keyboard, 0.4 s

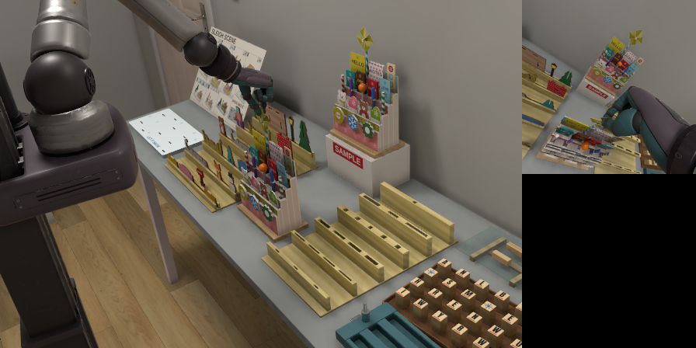R -79 614 1345, 7 100 4, 90 -8 42, 0, tips 15 41 125, 16 52 126, 7 44 67, -10 41 59, -22 40 54. Base. Camera 917, -7 51 86, 99 13 0

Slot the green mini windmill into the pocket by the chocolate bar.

> a2 r1 s2 thumb -2 -10 2 index -2 10 2
